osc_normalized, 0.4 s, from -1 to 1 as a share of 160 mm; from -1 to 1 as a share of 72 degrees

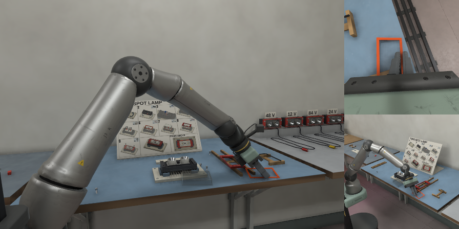R 267 -627 16, -14 -62 -78, -98 22 0, 5. Base. Camera -323 -203 318, 98 -17 -13, -17 -98 -3

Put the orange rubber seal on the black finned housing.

[-0.001, -0.061, 0.096, 0.000, 0.000, 0.000, 1.00, 0.000, 0.000, 0.000]
